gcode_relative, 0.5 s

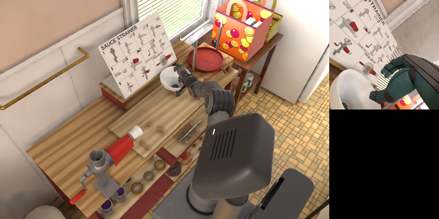R 540 -399 206, 50 -31 -81, 74 -34 58, 43, tips 13 12 105, 17 67 105, 4 67 105. Base. Camera -102 424 1220, 42 -47 -78, -74 -67 1

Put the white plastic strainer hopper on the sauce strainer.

G91 G1 X-3.7 Y-3.8 Z-21.3 A0.9 B0.1 C-0.6 S42.6
